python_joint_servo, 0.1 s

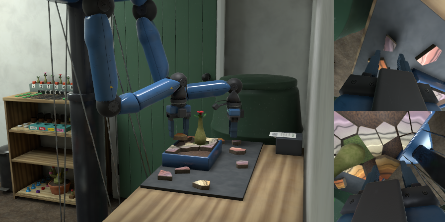R joints -51 -2 110 0 -108 99, 295 44 112, 0 -1 -100, -75 -67 0, 56. L joints 9 9 89 0 -98 9, 488 276 67, -1 -1 -100, 31 -95 1, 45. Torso joints 772. Base. Camera 782 -1490 546, -32 92 -20, 94 33 -1
right.servo_j([-0.883, -0.035, 1.922, -0.005, -1.891, 1.724])
right.gripper.move(0.056)
left.servo_j([0.151, 0.157, 1.553, 0.007, -1.716, 0.166])
left.gripper.move(0.045)
torso.move(0.772)
base.move(0.000, 0.000, 0.000)

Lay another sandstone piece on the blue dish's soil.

right.servo_j([-0.894, -0.010, 1.879, 0.002, -1.869, 1.723])
right.gripper.move(0.046)
left.servo_j([0.151, 0.194, 1.481, -0.001, -1.669, 0.138])
